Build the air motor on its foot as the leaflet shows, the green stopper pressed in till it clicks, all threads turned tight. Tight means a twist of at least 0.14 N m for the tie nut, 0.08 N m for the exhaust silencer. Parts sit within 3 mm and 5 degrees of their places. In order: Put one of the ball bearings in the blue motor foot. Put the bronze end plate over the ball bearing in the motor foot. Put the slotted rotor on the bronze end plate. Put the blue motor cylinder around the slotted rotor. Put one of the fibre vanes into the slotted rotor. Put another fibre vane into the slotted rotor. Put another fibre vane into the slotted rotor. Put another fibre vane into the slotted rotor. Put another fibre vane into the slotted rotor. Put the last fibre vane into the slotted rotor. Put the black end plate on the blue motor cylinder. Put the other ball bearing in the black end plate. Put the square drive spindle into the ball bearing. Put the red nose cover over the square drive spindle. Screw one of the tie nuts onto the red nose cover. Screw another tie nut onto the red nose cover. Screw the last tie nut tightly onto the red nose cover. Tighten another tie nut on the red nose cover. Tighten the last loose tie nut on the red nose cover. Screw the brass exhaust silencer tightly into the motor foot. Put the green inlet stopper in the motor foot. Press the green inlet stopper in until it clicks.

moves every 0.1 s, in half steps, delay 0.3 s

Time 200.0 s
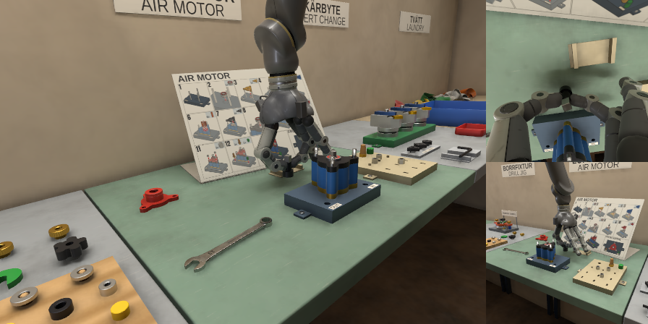C517 R523551410505600502588495547010t500481657i530600674m500514659r470608670e544397364

R558444436498516499500
R543462420498514499500
R526478414499512497500e511458455
R508496429501508498500e500478468
R498508453500506500500e489494483
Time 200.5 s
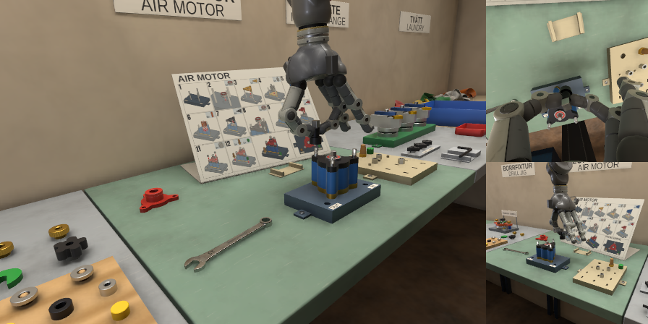C517 R537531400504600502594495534010t500481657i530599675m500514659r470608670e554377354

R497510478e489502494
R498504493498500499500
hold
hold
hold
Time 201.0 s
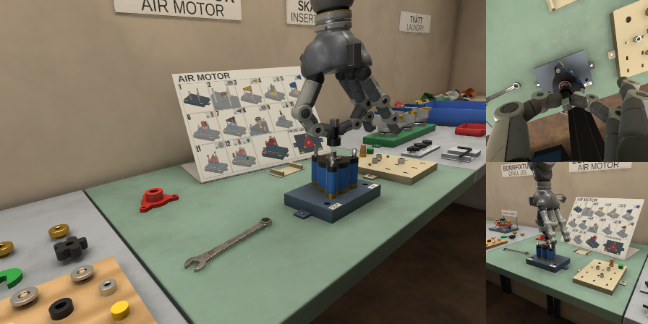C517 R540530384505600502596495527010t500481657i530598675m500514659r470608670e554371346

hold
R499504502499502497500
R499508502497504497500
R499510502497502497500
R500510500
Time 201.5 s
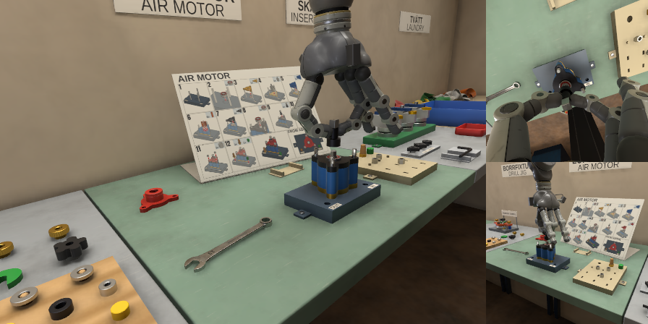C517 R540530384505600501596495527010t500481657i530598675m500514659r470608670e554371346

R500510500
R500510500
R500510500
R500500500
hold
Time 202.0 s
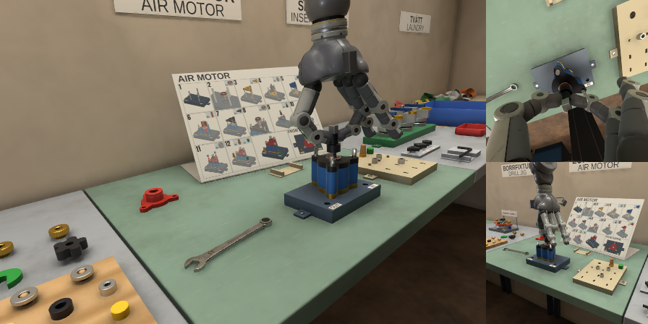C517 R540533384507600500596493526009t500481657i530598675m500514659r470608670e552373348

hold
hold
hold
R500500500
hold
R500496500
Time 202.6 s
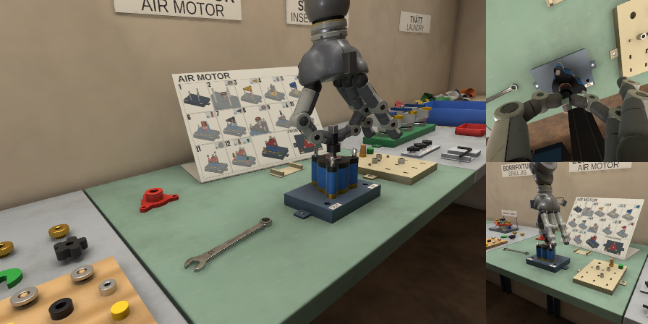C517 R540533384507600500596493526009t500481657i530598675m500514659r470608670e552374348

R500492500
R500488500498486499500
R503486499498466499500
R500492500500438500500
R500496500500412500500
R500498500500400500500
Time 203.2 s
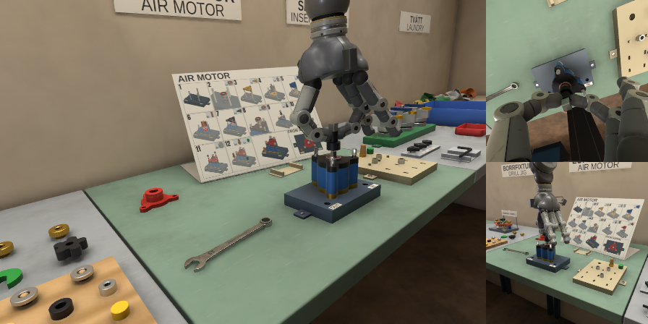C517 R540531384507600499595493530009t500481657i530598675m500514659r470608670e552373347

R500500500500398500500
R500500500500398500500
R500500500500402500500
R500500500500416500500
R500498500500434500500
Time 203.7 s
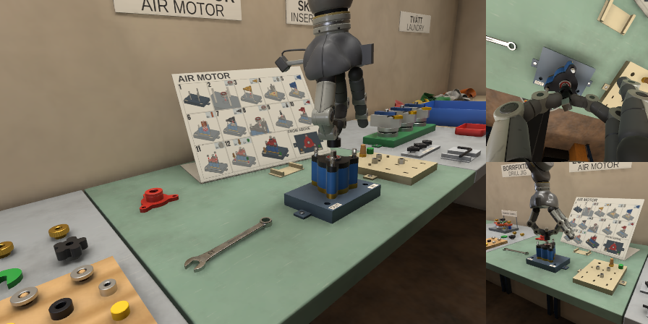C517 R540530384506600505544493590009t500481657i530598675m500514659r470608670e558370349

R500498500500462500500
hold
hold
hold
hold
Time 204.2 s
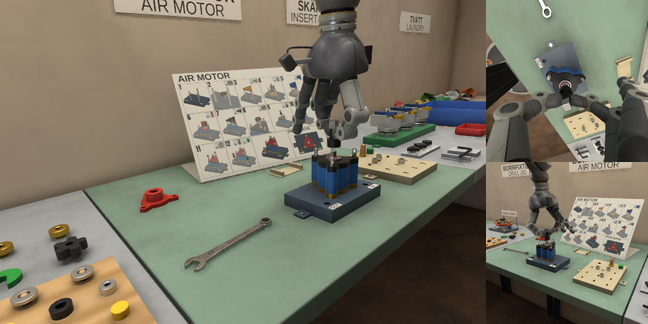C517 R540530385501600508475493597009t500481657i530598675m500514659r470608670e564370352

R500502500499500502500
R500506500496498505500
R502508501495498507500
R504508501
R501510498
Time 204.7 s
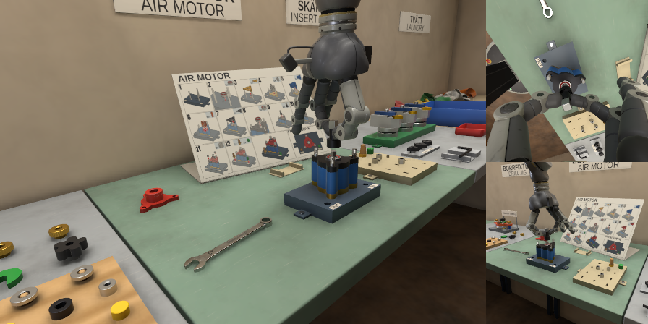C517 R540530385501600507475493597009t500481657i530598675m500514659r470608670e565370352

R498510499
R499510502
R502508501
R501508498
R499510497
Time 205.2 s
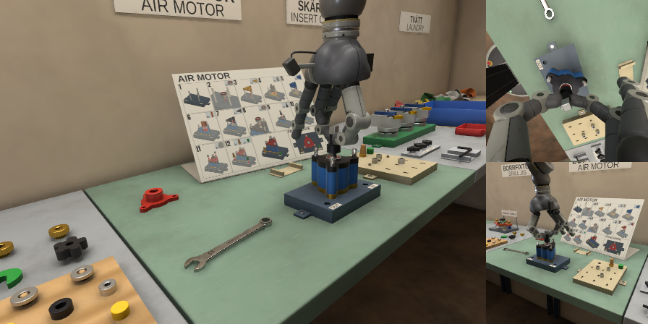C517 R540533385498600505474494596009t500481657i530598675m500514659r470608670e567372356

R500508500
hold
R500500500
hold
hold
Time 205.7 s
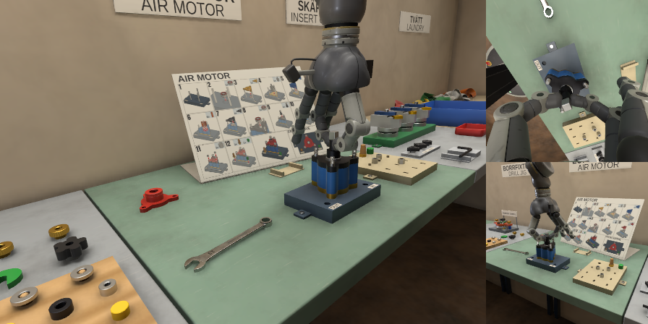C517 R540535385498600505474494596009t500481657i530598675m500514659r470608670e565373357

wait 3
Rt500506497i500499500m500489494
Rt500501500i500499500m500497499
Rt500499500i500501500m500501500
Rt500498500i500501500m500502500
Rt500497500m500503500
Rt500496500m500503500
hold
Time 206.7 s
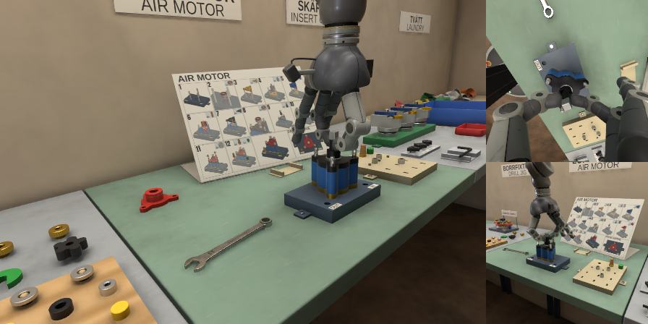C517 R540535384498600505474494596013t500479657i530599675m500516659r470608670e565373357

Rt500499500i500508495m500503500r500505496
Ri500515491r500509494
Ri500520487r500510493
R500492500r500511491
R500472500i500509492r500508493
R492456499t500499501i500506495m500502501r500505496
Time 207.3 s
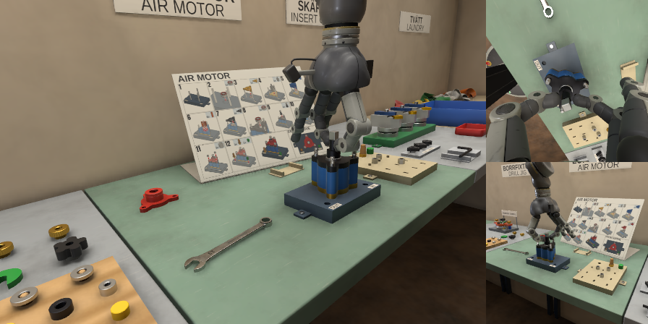C517 R540536384498600505474494596020t500476657i530606671m500520660r470612667e565373357

R467456493i500505496r500505496
R438472489498500499500t500497500m500504500r500504496
R409494487t500497500i500503497m500503500
R393512490498502499500t500496500m500504500r500503497
R390520493
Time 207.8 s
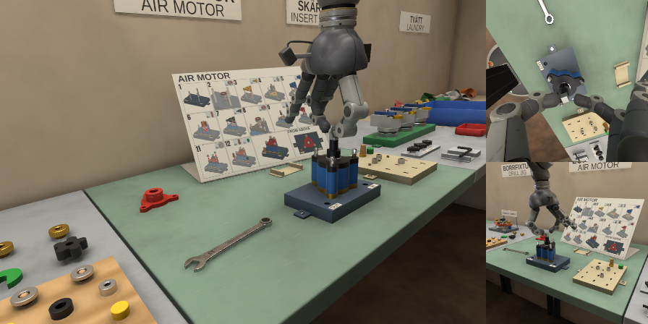C517 R537528384497600506474494596023t500476658i530622660m500522660r470623659e568369353

R392520498t500496500m500504500
R393522503500500500500
R392524507t500496500m500504500
R392526513500500500500m500502500
R395528516t500496501m500503500e450564514
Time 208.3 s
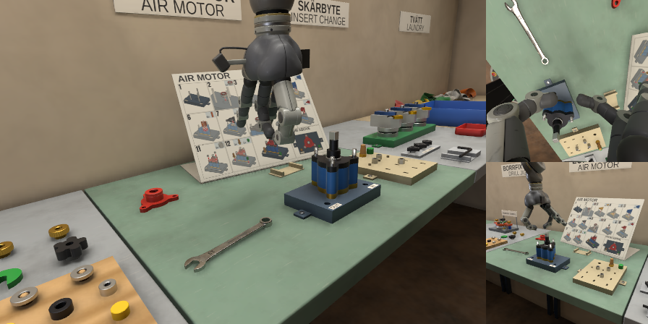C517 R509530382498600504475495597032t500472658i530625657m500527660r470622659e553376352

R395530521499502502500e452570515
R397530523499502502500t500496500m500504500e450574510
R397532528
R400534531m500502500
R408536533
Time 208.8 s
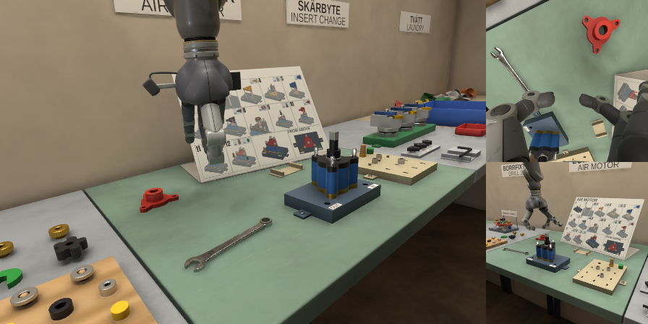C517 R479538386499600503476497597041t500467658i530625657m500531660r470622659e537393354

R419538533
R440540526
R464534519
R483518511
hold
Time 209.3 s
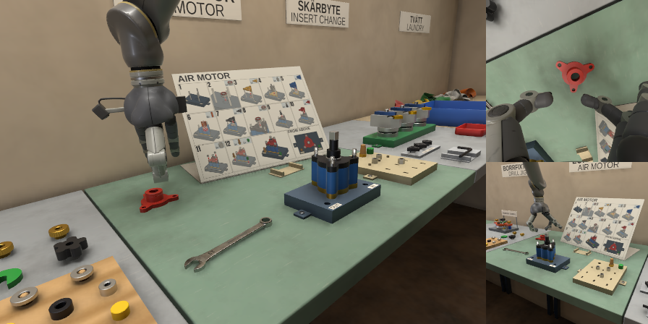C517 R453547394500600503476497597046t500464658i530625657m500534660r470622659e523419355

R501500503
R502500501500500500500
hold
hold
R497516501
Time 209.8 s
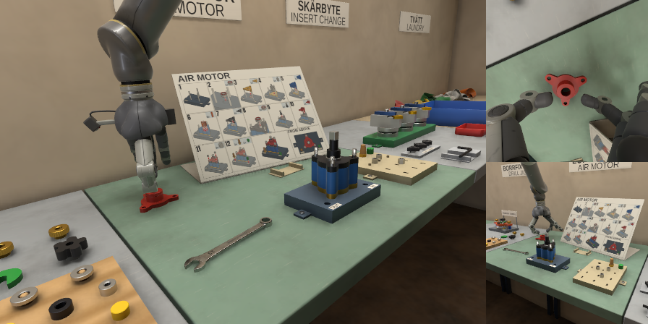C517 R448552396499600503476497597046t500464658i530625657m500534660r470622659e521428355

R497534501502502501500
R498538499
R498528499
R500516500
hold
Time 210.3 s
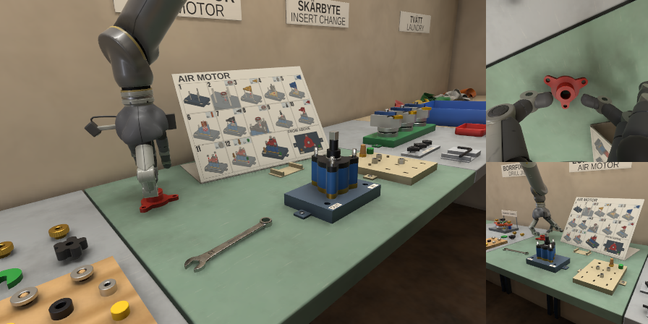C517 R448556396499600503477497597046t500464658i530625657m500534660r470622659e520432355

hold
Rt500503500m500496499r500502498
Rt500510500m500489499
Rt500510500m500488500
Rt500501500m500500499
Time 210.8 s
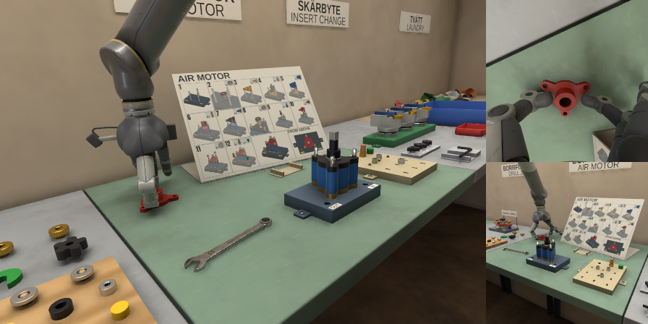C517 R447560396499600504477496597046t500464658i530625657m500534660r470622659e520435355

Rt500501499i500497502m500498498r500502498
Rt500505496i500493506m500490494r500498501
Rt500510495i500492506m500483492r500495504
Ri500492506m500485494r500494505
Rt500512496i500492506m500484494r500495504
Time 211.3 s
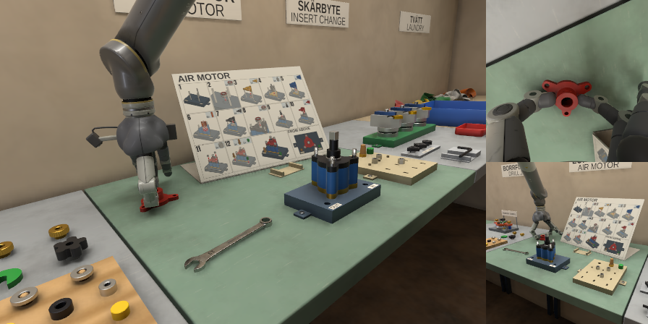C517 R447560396499600504477496597034t500470658i530623658m500527659r470620661e520435355

Ri500492505m500484494r500496503
Ri500492505m500483493
Rt500512495i500492505r500497502
Ri500492505
R502498501i500492504
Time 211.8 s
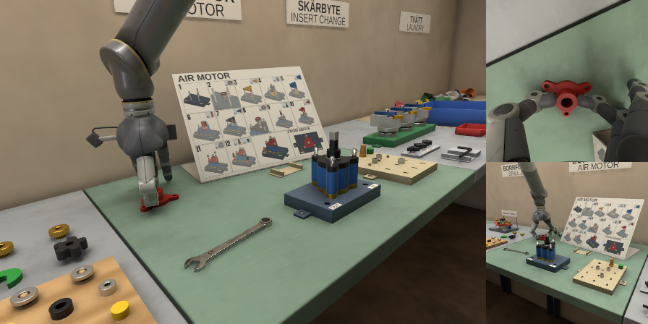C517 R447560396499600504477496597030t500472657i530610668m500525659r470611669e520435355

R502486501i500492504r500499500
R503468499500504500500i500493503
R508444494498516499500r500497501
R521426488498530499500r500494503
R545418482498546499500i500499501r500493504
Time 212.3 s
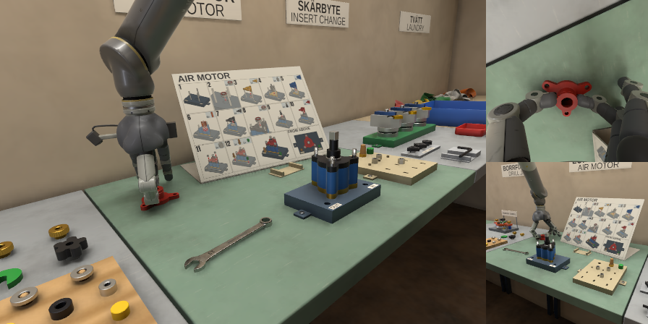C517 R448558396499600504477496597029t500472658i530598674m500525659r470607671e520434355

R567418471498556499500r500493504
R583428470498562499500
R589442470496566499500e541400480
R592456473497566497500e539416480
R591464477497566497500
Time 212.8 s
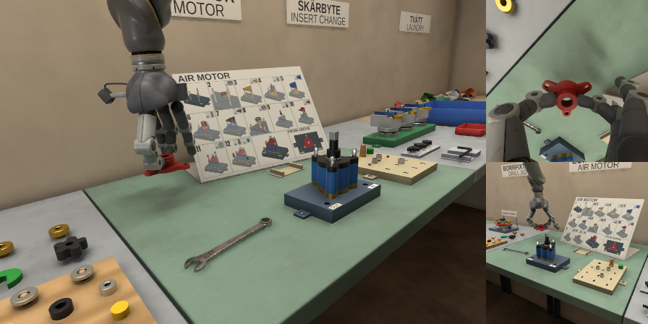C517 R459538391500600503516497599029t500472658i530595676m500525659r470599675e525409352

R590468479499566497500
R591472481499566497500
R592478486499566497500
R592482490499566497500
R596484491499564497500
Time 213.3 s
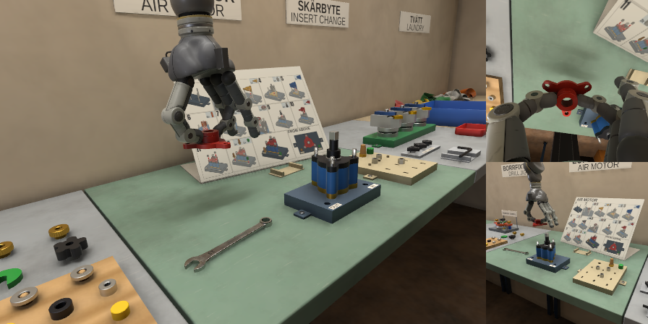C517 R484527384501600501572498570029t500472658i530594676m500525659r470598676e535386345

R600484493499564496500
R604488498499564496500
R607490503499564497500
R612494507501560498500
R609500510501552496500
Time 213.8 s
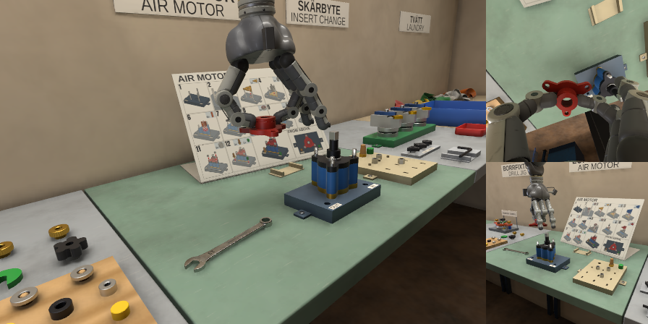C517 R511522382503600500599497514029t500472658i530594676m500525659r470597676e544373339

R587506511501540496500e527492514
R557510512501526498500e519498517
R530508506501512498500
R510504501
hold
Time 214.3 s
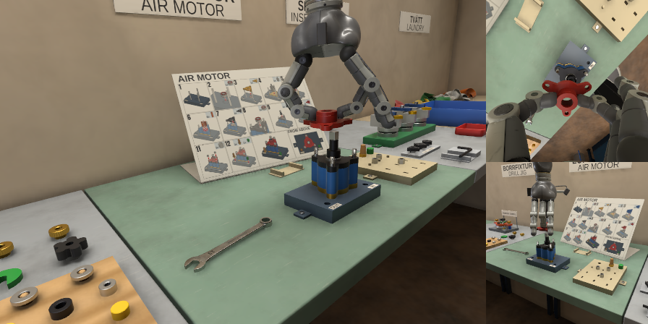C517 R538522384504600499594496466029t500472658i530594676m500525659r470597676e553367339

hold
hold
hold
R500502500499500502500
R499508502499502502500
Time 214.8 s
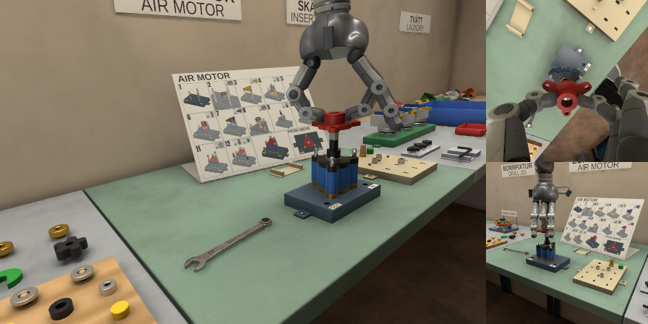C517 R540523385504600499593495463029t500472658i530594676m500525659r470597676e554367341

R499510502
R499510502
R500510500
R501510498
R500508500
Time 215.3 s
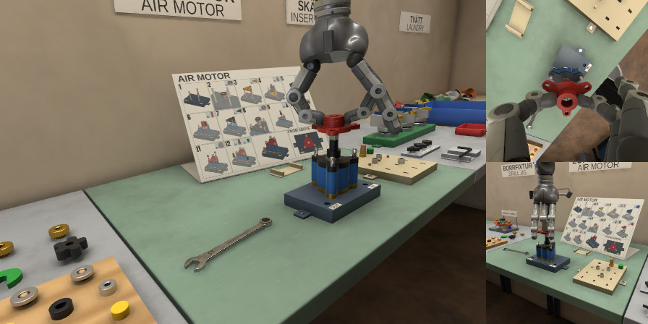C517 R540525385504600498592496462029t500472658i530594676m500525659r470597676e554368342

R500508500
R500510500
R500510500
R500510500
R500510500
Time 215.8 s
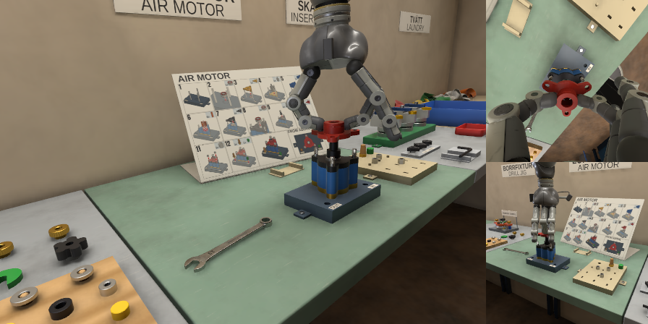C517 R540527385504600498592496462029t500472658i530594676m500525659r470597676e552370344

R500508500t500512494m500483494
R500508500
R500510500
R500510500
R500510500
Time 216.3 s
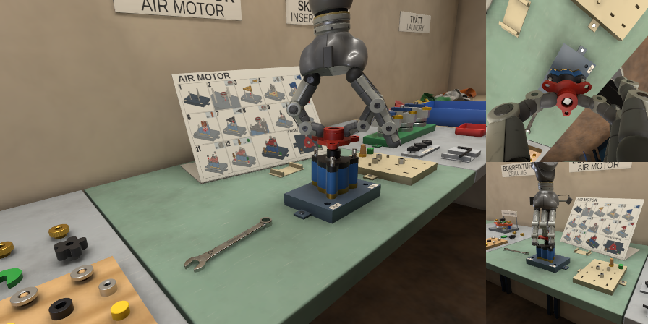C517 R540530385504600498592496462030t500473658i530594676m500526659r470597676e551372345

R500508500
R500504500
hold
hold
R500500500
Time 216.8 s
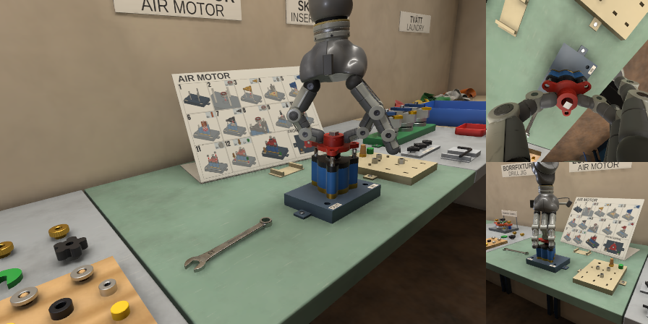C517 R540533385504600498592496462030t500472658i530594676m500526660r470597676e550374347

R500504500499500497500
R502508501497500497500
R500510500497500497500
R501510498
R500508500
R500508500
R500510500
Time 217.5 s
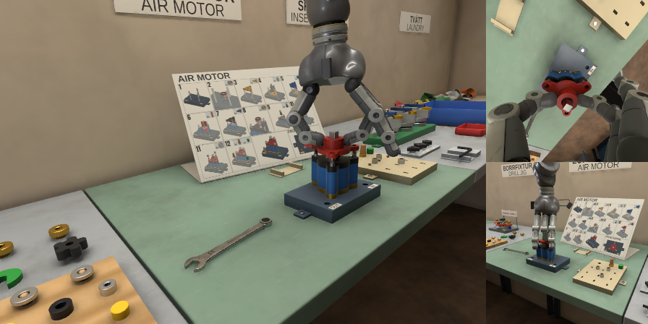C517 R540535385505600497592494462030t500473658i530594676m500526660r470597676e549376348

R500510500
R500510500
R500508500
R500504500
hold
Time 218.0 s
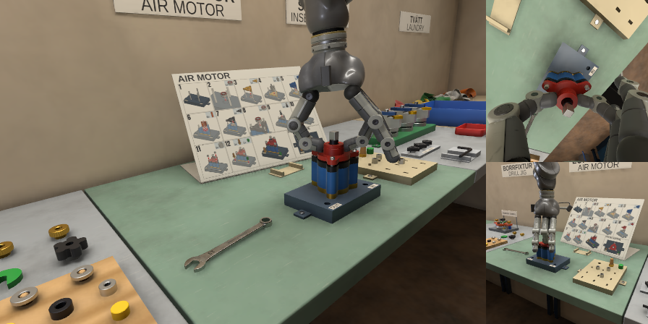C517 R540537385506600497592493462030t500473658i530594676m500526660r470597676e548378350

hold
R500500500
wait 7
Rt500508496m500487495
Rt500502499m500496499
R500500500t500499500m500501500
Rt500498500m500502500
Rt500497500m500503500
Rt500496500m500503500
Rt500496500m500503500
Ri500510495r500509495
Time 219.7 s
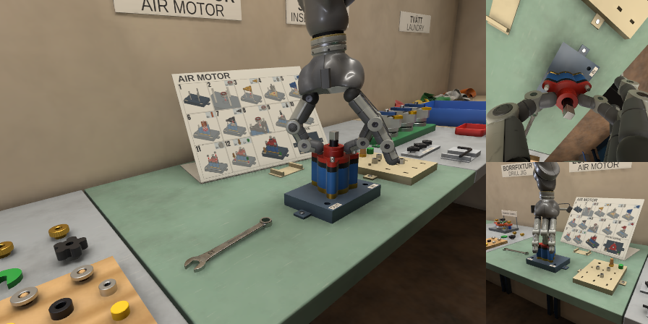C517 R540538385506600497592493462034t500471658i530594676m500528660r470597676e547378350

Ri500517491r500516491
Ri500517490r500516490
R500494500i500516489r500512491
R500476500i500514490r500506495
R509462505t500501500i500511491m500499499r500512490
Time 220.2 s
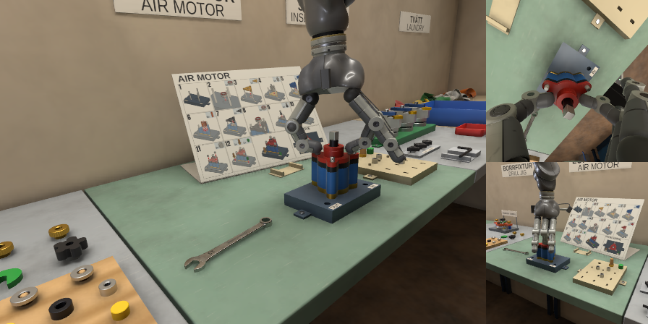C517 R540538385506600497592493462041t500467657i530607670m500531660r470610669e547378350

R542474525501492503500t500504499i500504497m500494498r500510491
R575496552501486503500t500505500i500503497m500496500r500509492
R594516565499482504500t500503500i500501500m500497500
R594524565501478504500t500506499i500496504m500493498r500501499
R593528562502474505500t500503501i500501498m500496501r500505495
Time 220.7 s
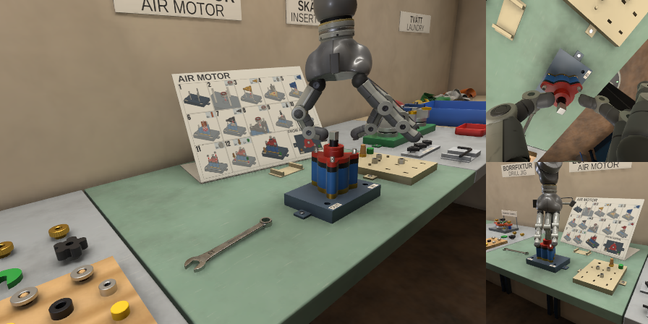C517 R546533389505600498594495466036t500468657i530624658m500528659r470619662e552374349

R593528562501474504500t500503501m500496501
R593532562501476503500t500503501i500503497e588532558
R591534561503476503500t500503500m500497500e587534554
R588536558503478503500t500501500m500499500e579538547
R579536553501482503500t500502498i500498502m500494498r500505496e568542541
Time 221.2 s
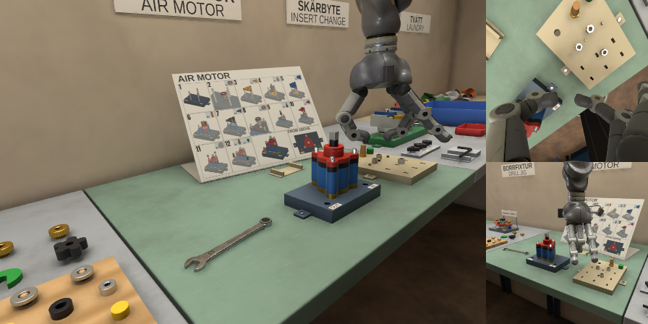C517 R572540406501600498599498488025t500474658i530623658m500522660r470619662e572379366

R559536542500488500500t500502499i500500501m500499500r500506495e553538531
R539528528502492501500t500504498i500497502m500494497r500504497e531530521
R519516511t500499501i500501500m500501501r500503497e511516510
Rt500501501m500502501e501504503
Rt500500501
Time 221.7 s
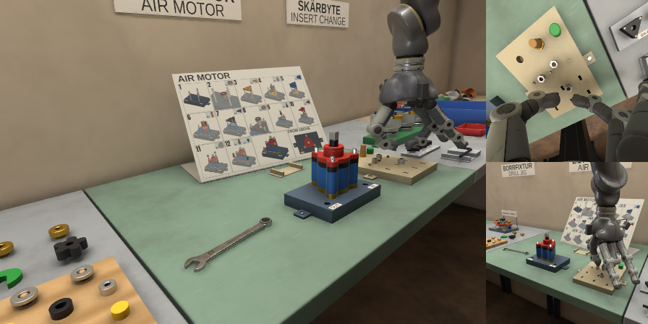C517 R592550421500600499600500505018t500477657i530624657m500518659r470623659e592390378

Rm500502501
hold
hold
R496492499501502498500
R493486495501504498500
R493496495498504499500
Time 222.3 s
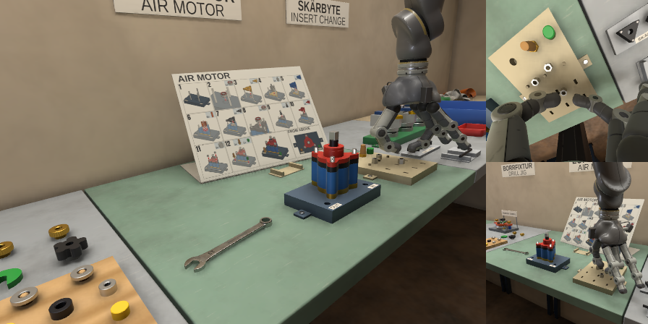C517 R593551421499600500600501506019t500477658i530625657m500520660r470624657e594392380

R496510499498504499500
R500512500
hold
hold
hold
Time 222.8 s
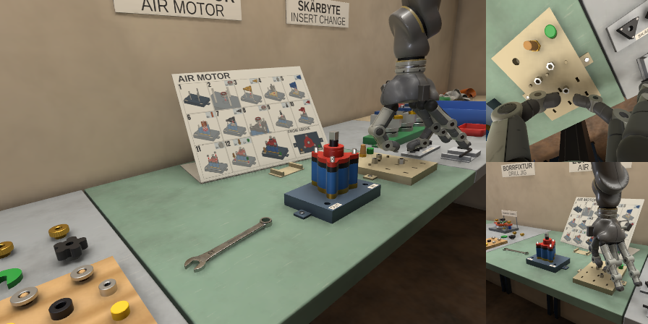C517 R592550421500600499600500503019t500477658i530625657m500520660r470624657e591392379

hold
R498510499
R498520499502500501500
R499522502
R501518503
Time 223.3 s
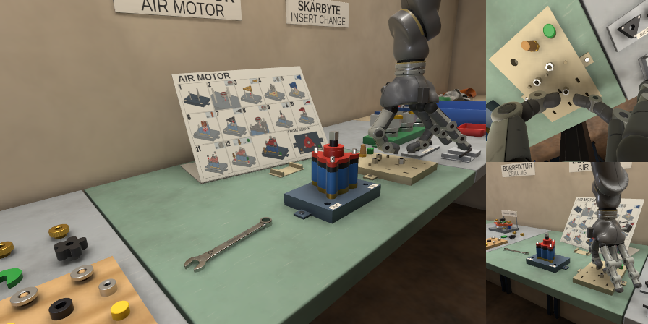C517 R592551421500600499600500503019t500477658i530625657m500520660r470624657e591392380

R500512500
hold
hold
Rt500505500m500496500
Rm500495500
